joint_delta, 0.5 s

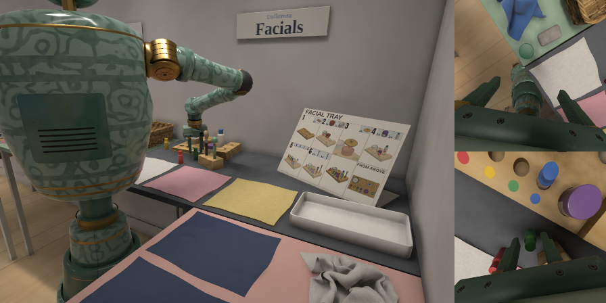R joints 55 72 -80 109 88 -78 64, 377 -385 50, 4 -1 -100, -2 -100 1, 40. L joints 96 25 -94 122 121 -104 130, 344 59 227, 0 0 -100, 0 -100 0, 110. Torso joints 375. Base. Camera -855 -193 448, 91 -26 -31, -27 -96 1

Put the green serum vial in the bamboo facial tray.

R481484495476474529490500 B500500500
